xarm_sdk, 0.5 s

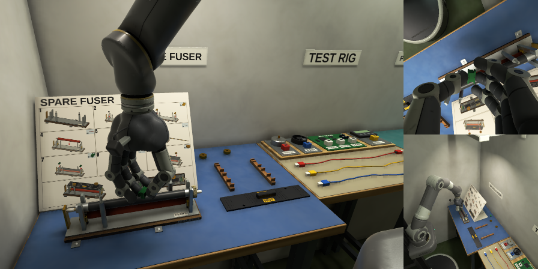R 476 359 127, -1 0 -100, 48 87 0, 12, tips 0 -17 175, 30 14 177, 0 18 179, -30 13 177. Camera 29 351 440, 89 -23 -39, -24 -97 3
arm.set_servo_cartesian([476.1, 359.0, 127.0, -179.7, -0.3, 151.0])
arm.set_gripper_position(65)
arm.move_thumb(0.0, -17.1, 175.4)
arm.move_index(30.3, 13.6, 177.1)
arm.move_middle(0.0, 17.8, 178.6)
arm.move_ring(-30.3, 12.6, 177.1)

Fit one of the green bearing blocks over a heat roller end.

arm.set_servo_cartesian([509.2, 479.5, 145.0, -179.9, 0.0, 177.7])
arm.set_gripper_position(0)
arm.move_thumb(0.0, -14.9, 174.6)
arm.move_index(30.3, 13.5, 177.1)
arm.move_middle(0.0, 14.7, 177.3)
arm.move_ring(-30.3, 12.3, 177.0)
